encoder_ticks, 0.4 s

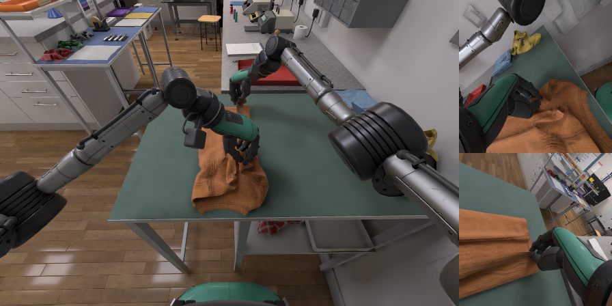R joints 76 4 -40 35 62 -66 -39, 690 -36 949, 2 2 -100, 59 81 3, 0, tips 16 48 121, 22 58 125, 3 55 124, -12 52 122, -28 54 109. L joints 55 30 -51 113 72 -78 -14, 406 -28 978, 1 -4 -100, -17 99 -4, 0, tips 16 -46 121, 23 -57 125, 4 -53 123, -12 -51 122, -28 -52 109. Torso joints 277. Base. Head 0 44. Camera 121 0 1328, 65 0 -76, 0 -100 0
2912,2088,1590,2441,2759,1293,1604,0,16,48,121,22,58,125,3,55,124,-12,52,122,-28,54,109,2673,2389,1466,3338,2867,1166,1886,0,16,-46,121,23,-57,125,4,-53,123,-12,-51,122,-28,-52,109,277,0,0,2048,2048,2548

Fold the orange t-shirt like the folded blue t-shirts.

2909,2078,1585,2438,2749,1307,1619,0,19,67,111,20,42,118,4,50,122,-13,52,122,-28,54,109,2649,2430,1482,3358,2879,1175,1868,0,19,-67,110,20,-41,118,5,-48,121,-12,-50,122,-27,-52,109,277,0,0,2048,2048,2548
